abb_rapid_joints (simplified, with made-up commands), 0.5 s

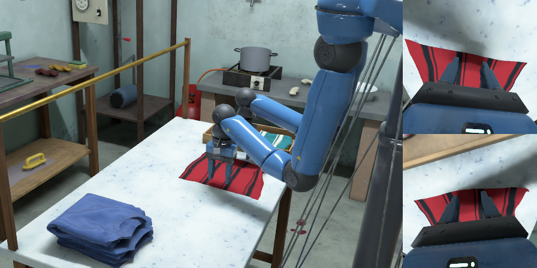R joints -13 -2 115 0 -113 -74, 401 -138 34, 0 0 -100, -100 5 0, 51. L joints -24 2 110 0 -112 -68, 407 72 34, 0 0 -100, 100 -2 0, 51. Torso joints 670. Base. Camera -20 1340 759, 34 -86 -39, -92 -39 5
T_ROB_R: MoveAbsJ [-13.5,-2.3,114.6,0.2,-112.5,-73.8], v10, fine, tool0;
T_ROB_R: g_MoveTo 50.5;
T_ROB_L: MoveAbsJ [-23.6,1.9,110.0,0.1,-112.0,-67.8], v10, fine, tool0;
T_ROB_L: g_MoveTo 51.0;
Set_torso [670.5];
Set_base [0.0,0.0,0.0];

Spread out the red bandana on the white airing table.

T_ROB_R: MoveAbsJ [-13.7,-3.0,111.9,0.2,-109.2,-71.2], v40, fine, tool0;
T_ROB_L: MoveAbsJ [-23.1,1.2,107.4,0.1,-108.6,-68.7], v40, fine, tool0;
Set_base [0.0,0.1,0.0];
